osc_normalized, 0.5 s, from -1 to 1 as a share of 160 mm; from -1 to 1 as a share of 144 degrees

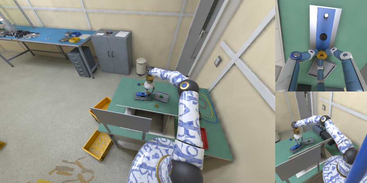R 619 188 73, 0 0 -100, 96 -29 0, 23, tips 0 -18 146, 17 11 146, -18 7 146. Base. Head 11 49. Camera 17 166 767, 65 13 -75, 20 -98 0

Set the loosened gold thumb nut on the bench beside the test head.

[0.003, -0.001, -0.005, -0.001, 0.000, 0.409, 0.88, 0.000, 0.000, 0.000, 0.000, 0.000, 0.000, 0.006, 0.005, 0.002, 0.000, -0.001, 0.000, 0.000, 0.000]
